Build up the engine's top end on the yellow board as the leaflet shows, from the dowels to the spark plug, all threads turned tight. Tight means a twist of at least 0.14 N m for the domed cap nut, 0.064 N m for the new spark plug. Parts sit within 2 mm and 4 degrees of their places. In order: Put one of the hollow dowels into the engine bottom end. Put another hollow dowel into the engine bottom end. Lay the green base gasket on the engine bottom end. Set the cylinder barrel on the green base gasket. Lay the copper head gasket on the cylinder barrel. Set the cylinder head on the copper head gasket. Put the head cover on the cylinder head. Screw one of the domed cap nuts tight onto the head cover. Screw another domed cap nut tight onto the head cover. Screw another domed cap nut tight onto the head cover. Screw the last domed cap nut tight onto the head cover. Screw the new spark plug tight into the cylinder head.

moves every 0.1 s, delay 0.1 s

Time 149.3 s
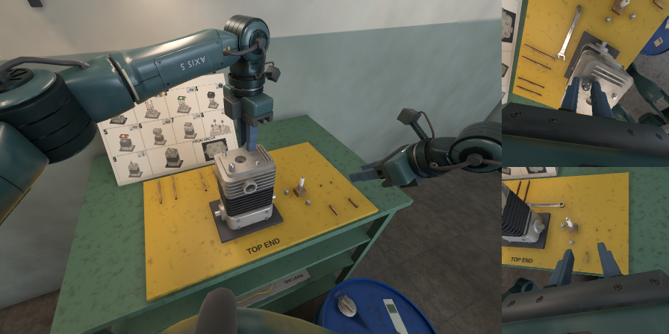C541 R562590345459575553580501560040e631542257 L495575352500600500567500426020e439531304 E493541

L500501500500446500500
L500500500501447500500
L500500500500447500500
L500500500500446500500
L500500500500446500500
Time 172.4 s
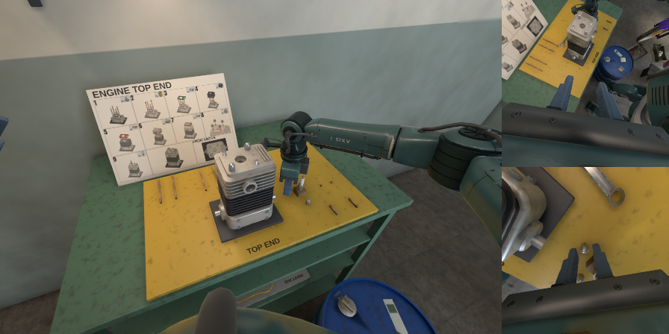C541 R525624361501600499525501597025e581553314 L439530292553574541561500421039e364532229 E493541

R500502500
R500500500
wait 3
R500500499500500500482
hold
hold
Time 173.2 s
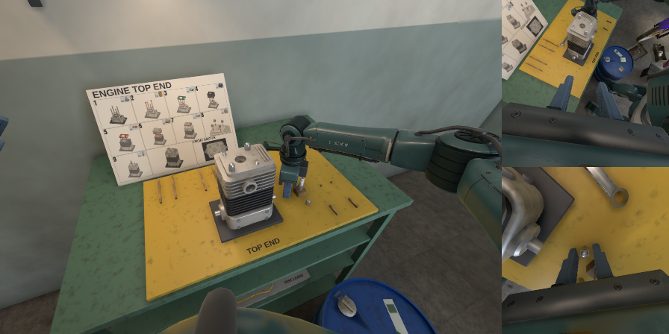C541 R525626361501600499525501597024e580554314 L439530292553574541561500421039e364532229 E493541

hold
hold
hold
R501498500
R502487501
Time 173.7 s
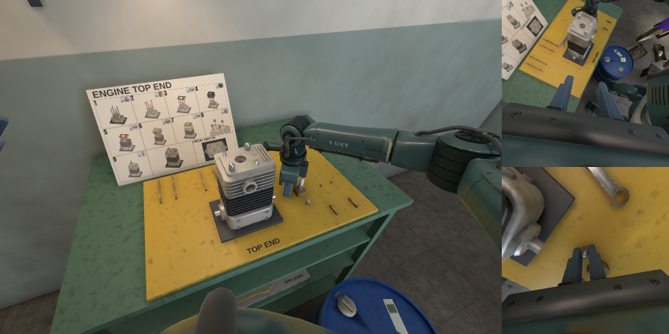C541 R525626361501600499525501597012e581554314 L439530292553574541561500421039e364532229 E493541

R503473502
R504460503
R506452503
R507447503
R506446502
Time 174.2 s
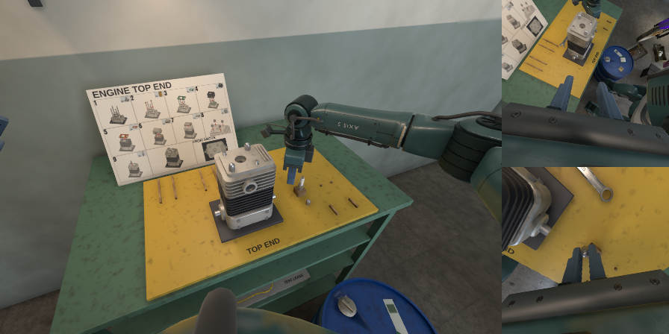C541 R527611362501600500525500597012e583547313 L439530292553574541561500421039e364532229 E493541

R505446501
R504447501500499500500
R502452500500492500500
R500458499499483500500
R499464498499474500500
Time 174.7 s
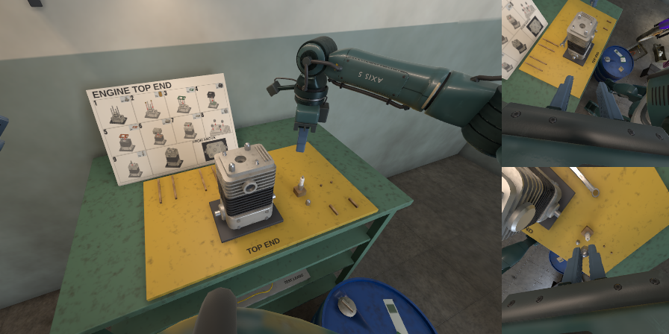C541 R530583363501600500521500598012e585535313 L439530292553574541561500421039e364532229 E493541

R498467497500467500500
R496466495500461500500
R493464492500456500500e494480499
R487464488499452500500e492473497
R482468484499451500500e491469495
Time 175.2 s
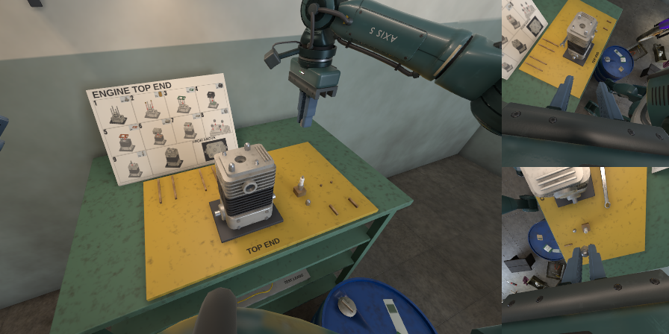C541 R528564360501600500459501591012e582527313 L439530292553574541561500421039e364532229 E493541

R476478480500450500500e490478497
R471491476500450500500e490492501
R469504475499450500500e490503504
R470515476499451500500e490508506
R473521479499453501500
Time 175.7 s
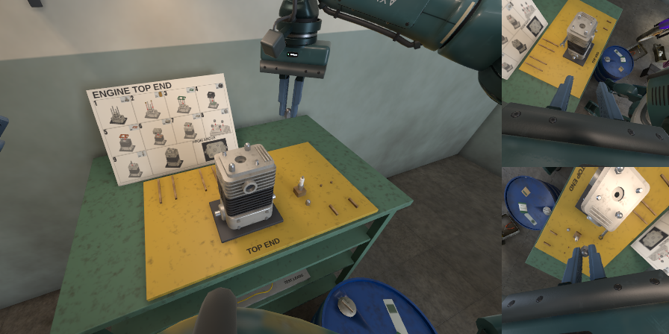C541 R515555349501600500403501524012e577519312 L439530292553574541561500421039e364532229 E493541

R477524482499456501500
R481524486500461500500
R485522489500466500500
R489519492500472500500
R493516494500478500500
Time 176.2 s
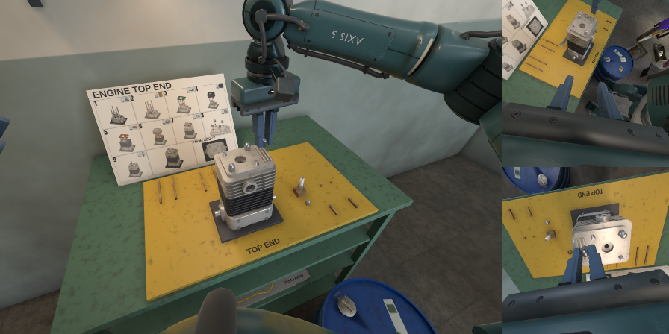C541 R504567340501600499413500450012e573525315 L439530292553574541561500421039e364532229 E493541

R496512497500485500500
R498508498500490500500
R499504499
hold
hold
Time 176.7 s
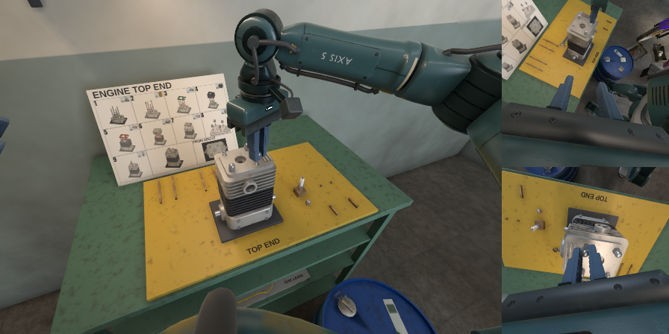C541 R501573338501600500429500430012e572529316 L439530292553574541561500421039e364532229 E493541

hold
R499502500
R498505500500500501500
R498507500
R500507500500503500500
R500505500500522500500
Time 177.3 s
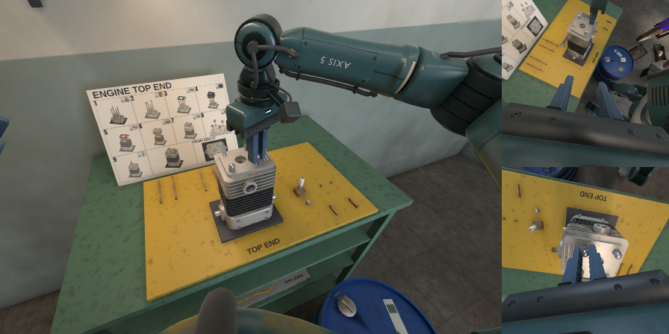C541 R501574338500600500429500430012e572530316 L439530292553574541561500421039e364532229 E493541

R500502500500544500500e501496499
R500501499499555500500
R500501499499557500500
R500501499500557500500
R499501499500557500500e499493499
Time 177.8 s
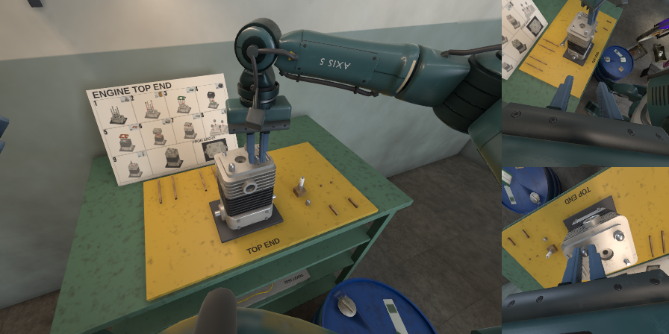C541 R501575339500600499400500495012e572528316 L439530292553574541561500421039e364532229 E493541

R499501499500557500500
R499501499500557500500
R499501499500556500500
R498501499500557500500
R498501500500557500500e500493498
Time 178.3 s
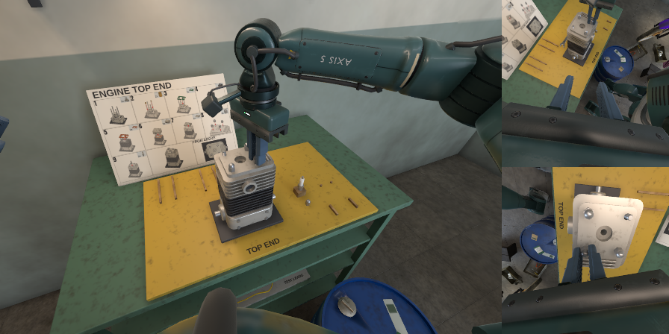C541 R501575339501600500444501583012e572525316 L439530292553574541561500421039e364532229 E493541

R498501500500557501500
R498501500500557500500
R498501500500556500500
R498501501500556501500
R498501501500557501500e499491498
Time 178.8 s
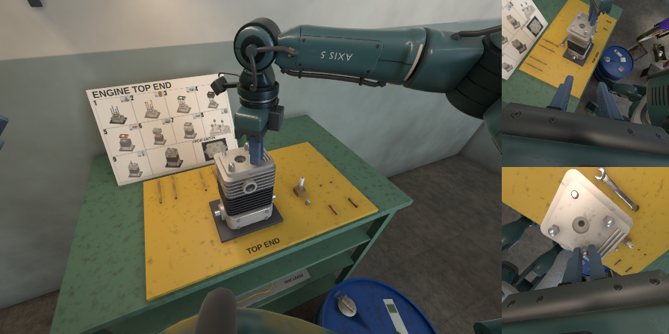C541 R501575338501600499543501590012e572522315 L439530292553574541561500421039e364532229 E493541

R498501501501557500500
R499501501501557500500
R499501501500557500500
R499501501500557500500
R499501502501557500500
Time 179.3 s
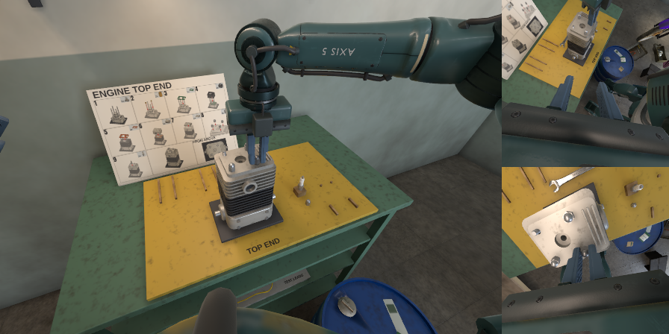C541 R501575338500600499600500510012e572518314 L439530292553574541561500421039e364532229 E493541

R499501501500557500500e498490497 L500500501
R500501501500557500500
R500501501500553500500
R500501501500534500500
R500501501500513499500
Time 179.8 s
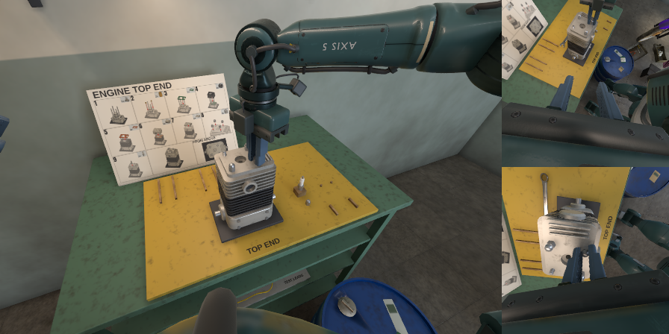C541 R501575338500600499556499417012e571513312 L439530292553574541561500421039e364532229 E493541

hold
R500501501500500500500
R500501501500499500510
R500501501500498500508
R500500500500495500500
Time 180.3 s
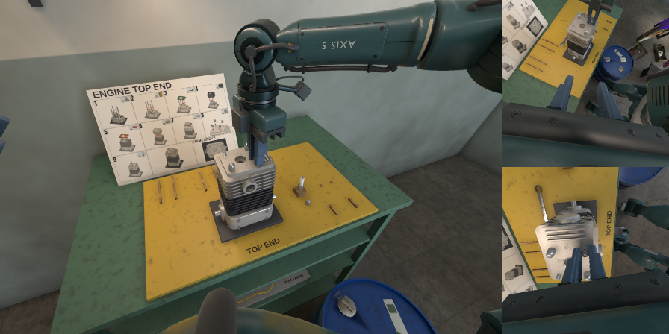C541 R501576338500600499551499414017e571513312 L439530292553574541561500421039e364532229 E493541

R500499500500488500500
R500500500500480500500
R500500500500466500500
R500500500500454500500
R500500500500448500500
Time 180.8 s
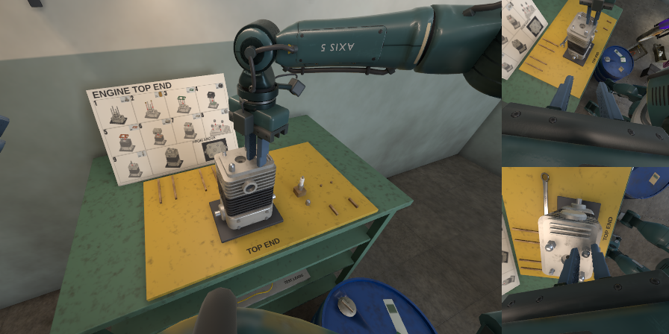C541 R501576338500600499575499434020e571515313 L439530292553574541561500421039e364532229 E493541

R500500500500446500500e502505501
R500499500500446501500
R500500500500446501500
R500500500500446500500
R500500500501446500500
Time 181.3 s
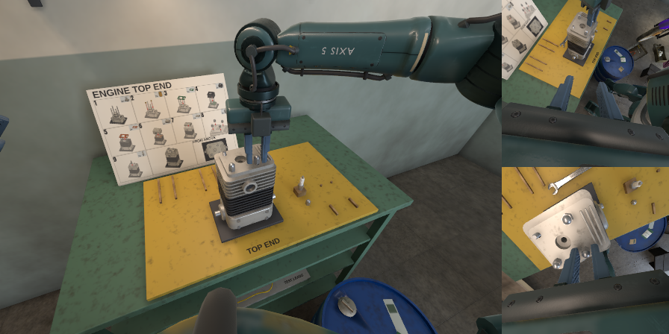C541 R501575338500600499594501533020e572520314 L439530292553574541561500421039e364532229 E493541

R500500500500446500500
R501500500500446500500
R500500500500447500500
R500500500500447500500e500503501
R500500500500446500500
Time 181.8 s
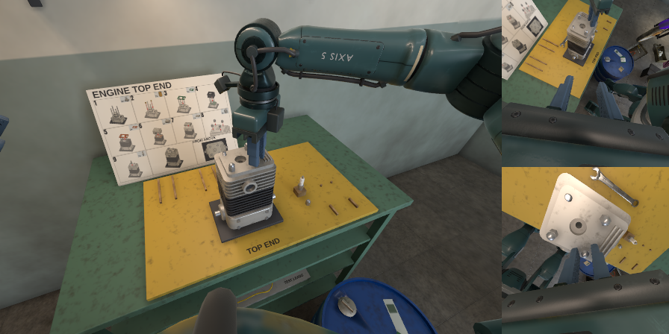C541 R501575338500600499534501594020e572523315 L439530292553574541561500421039e364532229 E493541

R500500500500446500500
R500500500500446500500
R500499500500446500500
R500500500500446500500
R500500500500446500500
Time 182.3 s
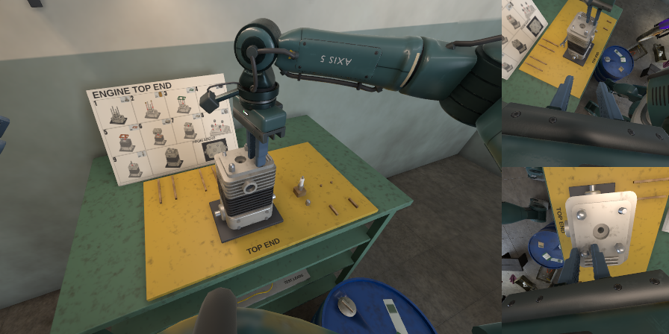C541 R501575338500600500441501581020e572526316 L439530292553574541561500421039e364532229 E493541

R500500500500446500500
R500500500500450500487e500501500
R500500500500466500500
hold
R499500500500504500500
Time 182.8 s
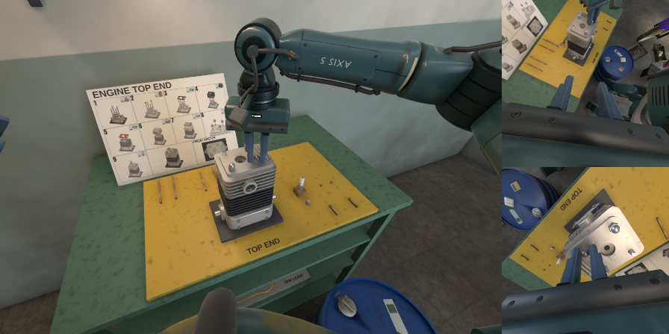C541 R501575338500600500400500506012e572527316 L439530292553574541561500421039e364532229 E493541

R500500500500518500500
R500500500500534500500
R499500500500547500500
R499500500500553500500
R499500500500555500500
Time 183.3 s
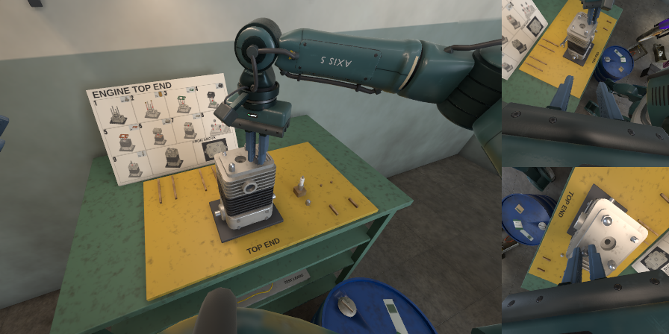C541 R501575338500600500412501548012e572527316 L439530292553574541561500421039e364532229 E493541

R499500500500555500500
R499500500500555500500e500492498
R499500500500555500500
R499500500500555500500
R499500500500555500500
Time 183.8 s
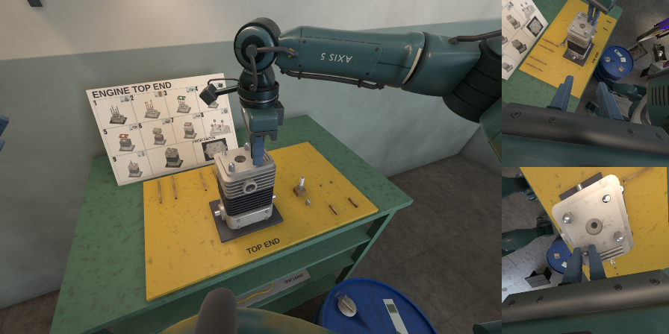C541 R501575338501600499492501600012e572524315 L439530292553574541561500421039e364532229 E493541

R499500500500555500500
R499500500500555500500
R499500500500554500500e500489497
R499500500500554500500
R499500500500554500500
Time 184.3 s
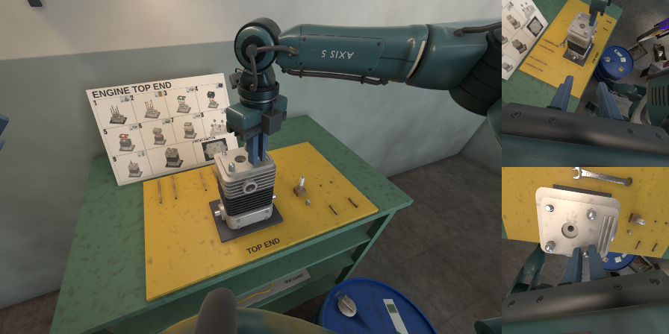C541 R501575338500600499580500561012e572520314 L439530292553574541561500421039e364532229 E493541

R499500501500555500500
R499500501500555500500
R499500501500555500500
R499500501500555500500
R500500500500555500500
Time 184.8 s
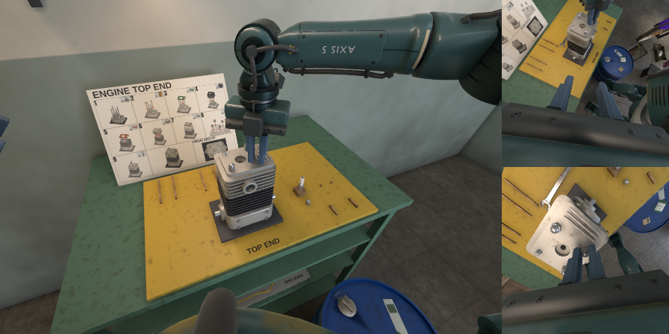C541 R501575338500600499590500457012e571516313 L439530292553574541561500421039e364532229 E493541

R500500500500551500500
R500500500500532499500e497491497
R500500500500512499500
hold
hold
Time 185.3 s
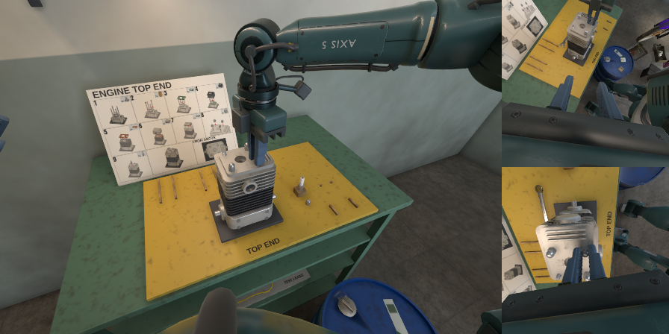C541 R501575338500600499552499414012e571513312 L439530292553574541561500421039e364532229 E493541

R500500500500498500510
R500500500500495500508
R500500500500489500500
R500500501500480500500
R500500501500466500500
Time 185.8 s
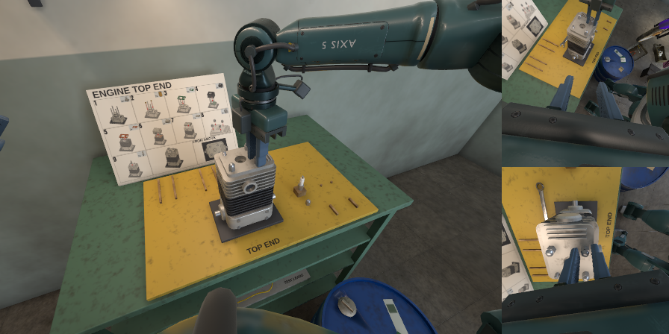C541 R501575338500600499558499419020e571513312 L439530292553574541561500421039e364532229 E493541

R500500500500454500500
R500500500500448500500
R500500500500446500500
R500500500500446500500
R500500500500446500500
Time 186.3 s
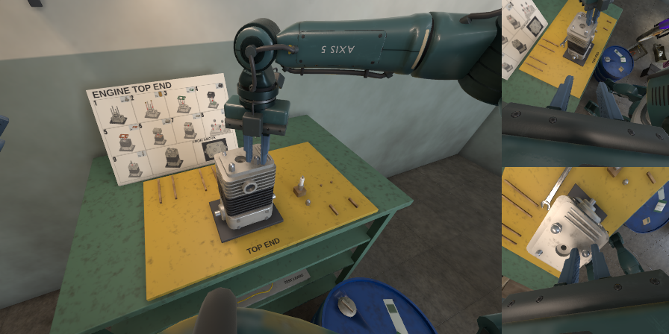C541 R501575338500600499599500485020e571517313 L439530292553574541561500421039e364532229 E493541

R500500500500446500500
R500500500500446500500e501504501
R500500500500446500500
R500499500500446500500
R500500500500447500500
